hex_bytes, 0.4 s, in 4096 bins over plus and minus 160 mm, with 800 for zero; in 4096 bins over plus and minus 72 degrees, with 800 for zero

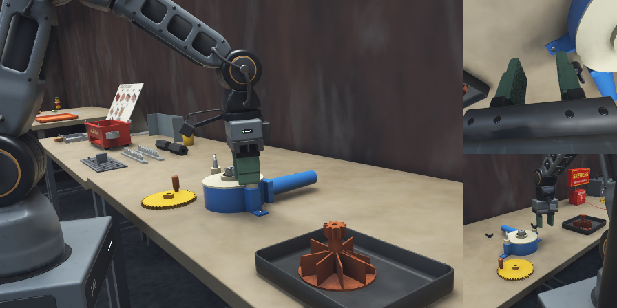R 12 191 759, 1 100 0, -13 0 99, 40. Base. Camera 279, -2 20 98, 100 8 0

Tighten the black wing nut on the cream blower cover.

80194B8047FE80375192D800800800
